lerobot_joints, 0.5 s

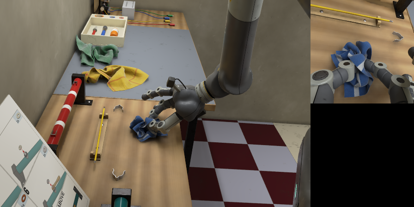R joints 33 50 -14 122 99 62 -105, 555 -261 37, 73 16 -67, 38 -90 21, 1, tips 0 -14 176, 30 93 177, 0 11 178, -30 94 177. Torso joints 838. Base. Camera 235 560 586, 31 -82 -48, -91 -40 9
{"j1.pos": 32.7, "j2.pos": 49.7, "j3.pos": -14.5, "j4.pos": 121.5, "j5.pos": 98.6, "j6.pos": 61.9, "j7.pos": -105.3, "grip.pos": 1, "thumb_x.pos": 0.0, "thumb_y.pos": -13.9, "thumb_z.pos": 175.9, "index_x.pos": 30.3, "index_y.pos": 93.0, "index_z.pos": 176.6, "middle_x.pos": 0.0, "middle_y.pos": 10.7, "middle_z.pos": 177.9, "ring_x.pos": -30.3, "ring_y.pos": 93.9, "ring_z.pos": 176.7, "t1.pos": 837.8, "forward.pos": 0.0, "left.pos": 0.0, "turn_left.pos": 0.0}

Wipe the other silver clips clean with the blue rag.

{"j1.pos": 32.0, "j2.pos": 49.5, "j3.pos": -14.5, "j4.pos": 122.4, "j5.pos": 99.4, "j6.pos": 62.0, "j7.pos": -105.8, "grip.pos": 0, "thumb_x.pos": 0.0, "thumb_y.pos": -6.6, "thumb_z.pos": 172.8, "index_x.pos": 30.3, "index_y.pos": 94.7, "index_z.pos": 176.5, "middle_x.pos": 0.0, "middle_y.pos": 0.5, "middle_z.pos": 173.8, "ring_x.pos": -30.3, "ring_y.pos": 94.4, "ring_z.pos": 176.8, "t1.pos": 837.8, "forward.pos": -0.1, "left.pos": 0.0, "turn_left.pos": 0.0}
